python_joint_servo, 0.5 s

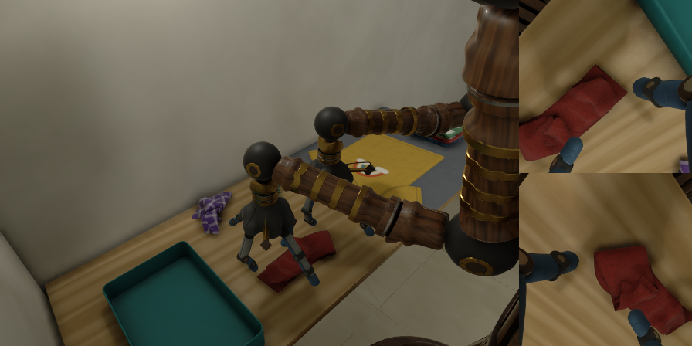R joints 38 25 -98 104 25 -99 -28, 450 44 115, 1 1 -100, -4 100 1, 89, tips 0 -54 179, 146 0 158, 0 54 179, -144 0 160. L joints 64 -19 -47 117 -14 -103 -108, 441 266 113, 0 0 -100, -8 100 0, 90, tips 0 55 179, 146 0 158, 0 -55 179, -146 0 158. Torso joints 597. Base. Camera -43 625 778, 67 -48 -57, -63 -78 -8
right.servo_j([0.664, 0.444, -1.703, 1.813, 0.437, -1.720, -0.485])
right.gripper.move(0.089)
right.move_thumb(0.000, -0.054, 0.179)
right.move_index(0.146, 0.000, 0.158)
right.move_middle(0.000, 0.054, 0.179)
right.move_ring(-0.144, 0.000, 0.160)
left.servo_j([1.115, -0.337, -0.812, 2.039, -0.250, -1.790, -1.878])
left.gripper.move(0.090)
left.move_thumb(0.000, 0.055, 0.179)
left.move_index(0.146, 0.000, 0.158)
left.move_middle(0.000, -0.055, 0.179)
left.move_ring(-0.146, 0.000, 0.158)
torso.move(0.597)
base.move(0.000, 0.000, 0.000)

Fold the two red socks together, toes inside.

right.servo_j([1.027, 0.638, -1.977, 1.959, 0.569, -1.646, -0.523])
right.move_ring(-0.147, 0.000, 0.157)
left.servo_j([1.095, -0.358, -0.837, 2.012, -0.270, -1.755, -1.840])
left.move_index(0.145, 0.000, 0.159)
torso.move(0.598)
